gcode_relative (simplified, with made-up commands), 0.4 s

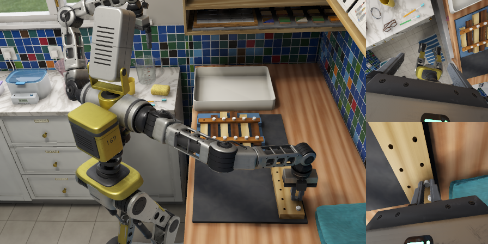R 239 -695 51, 0 0 -100, 56 -83 0, 15. L 322 111 427, 0 0 -100, 0 -100 0, 110. Base. Camera -727 -1005 1132, 61 52 -60, 62 -78 -6

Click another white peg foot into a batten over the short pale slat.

T1 G91 G1 X0.0 Y0.0 Z12.8 A0.0 B0.0 C0.2 S0.0
